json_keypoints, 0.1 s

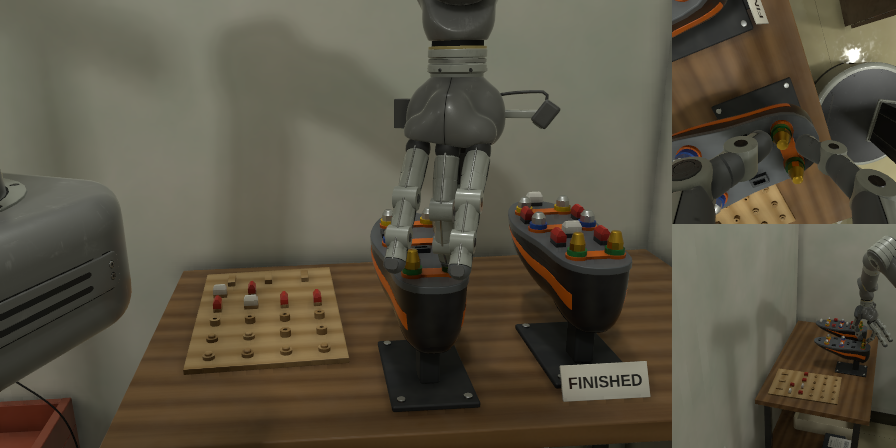R 517 -202 189, -7 -1 -100, -100 -7 7, 21, tips 0 -23 176, 30 121 160, 0 21 178, -30 121 160. Base. Camera -159 -379 427, 86 40 -30, 41 -91 -3
{"arm": {"points": [524.9, -200.7, 308.3, 537.3, -200.4, 187.2, 496.6, -203.1, 189.9], "thumb": [0.0, -23.1, 176.3], "index": [30.3, 120.6, 160.0], "middle": [0.0, 21.0, 178.4], "ring": [-30.3, 121.3, 159.7]}, "base": [0.0, 0.0, 0.000]}

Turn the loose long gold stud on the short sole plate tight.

{"arm": {"points": [524.5, -199.6, 308.1, 536.5, -195.5, 187.0, 498.0, -210.2, 189.8], "thumb": [0.0, -23.3, 176.2], "index": [30.3, 124.3, 157.1], "middle": [0.0, 20.4, 178.3], "ring": [-30.3, 124.7, 156.9]}, "base": [-0.1, 0.0, 0.000]}
